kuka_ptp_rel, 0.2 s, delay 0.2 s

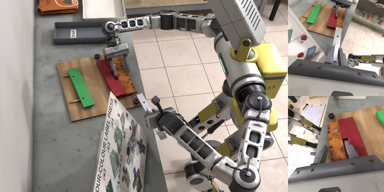R joints 58 44 -51 66 -67 95 -89, 487 -220 46, -21 73 -65, 96 28 0, 56. L joints 85 68 -85 123 -69 43 -28, 404 107 148, 21 -76 -62, -96 -27 0, 14. Torso joints 324. Base. Camera 616 981 1314, -13 -63 -77, -99 14 5

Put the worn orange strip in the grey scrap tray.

L: GRIP(8.6)
